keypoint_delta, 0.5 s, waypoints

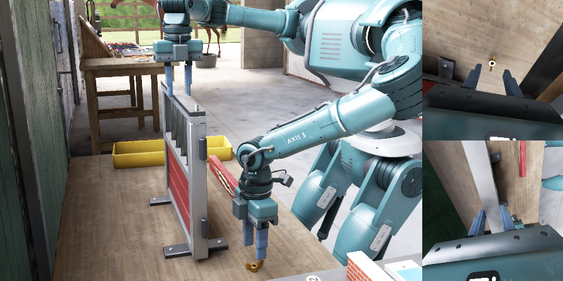R -80 198 1026, -1 100 1, 97 1 25, 32. L 85 491 804, 0 100 -1, 36 -1 -93, 48. Base. Camera 552, 0 30 95, 100 1 0

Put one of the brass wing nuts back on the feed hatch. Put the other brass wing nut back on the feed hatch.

R506491508485500492515500502 L501500500498500500498500500 B500500500
